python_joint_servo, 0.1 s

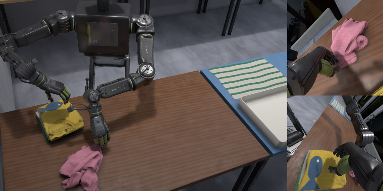R joints 80 52 -74 93 117 -79 -61, 455 -183 147, 0 2 -100, -17 99 2, 45, tips 15 17 125, 21 77 126, 4 77 125, -13 78 121, -27 79 109. L joints 72 5 -79 66 33 -85 83, 616 14 34, 0 0 -100, -92 -38 0, 13, tips 15 -33 124, 22 -60 126, 4 -61 125, -12 -61 121, -28 -63 110. Torso joints 335. Base. Camera 1481 164 1138, -74 4 -68, 0 100 6
right.servo_j([1.398, 0.903, -1.293, 1.624, 2.036, -1.374, -1.062])
right.gripper.move(0.045)
right.move_thumb(0.015, 0.017, 0.125)
right.move_index(0.021, 0.077, 0.126)
right.move_middle(0.004, 0.077, 0.125)
right.move_ring(-0.013, 0.078, 0.121)
right.move_little(-0.027, 0.079, 0.109)
left.servo_j([1.252, 0.094, -1.386, 1.145, 0.580, -1.480, 1.442])
left.gripper.move(0.013)
left.move_thumb(0.015, -0.033, 0.124)
left.move_index(0.022, -0.060, 0.126)
left.move_middle(0.004, -0.061, 0.125)
left.move_ring(-0.012, -0.061, 0.121)
left.move_little(-0.028, -0.063, 0.110)
torso.move(0.335)
base.move(0.000, 0.000, 0.000)

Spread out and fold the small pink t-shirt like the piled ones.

right.move_thumb(0.015, 0.016, 0.125)
right.move_index(0.021, 0.078, 0.126)
right.move_ring(-0.013, 0.079, 0.121)
right.move_little(-0.027, 0.080, 0.109)
left.servo_j([1.269, 0.123, -1.375, 1.179, 0.604, -1.455, 1.368])
left.gripper.move(0.030)
left.move_thumb(0.015, -0.025, 0.124)
left.move_index(0.021, -0.069, 0.125)
left.move_middle(0.004, -0.069, 0.125)
left.move_ring(-0.012, -0.068, 0.121)
left.move_little(-0.027, -0.071, 0.110)
